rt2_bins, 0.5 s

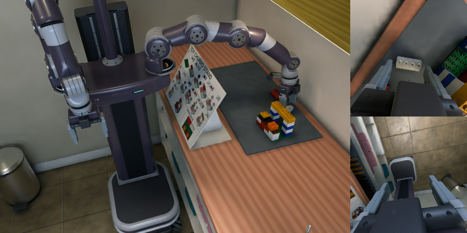R 322 -135 224, 0 0 -100, 0 -100 0, 94. L 228 735 49, 13 7 -99, 47 -88 0, 75. Base. Camera 1152 -14 975, -73 17 -66, 27 96 -6

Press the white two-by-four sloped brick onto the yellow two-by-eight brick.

0 128 128 128 128 128 128 0 129 127 113 128 128 129 51 128 128 128
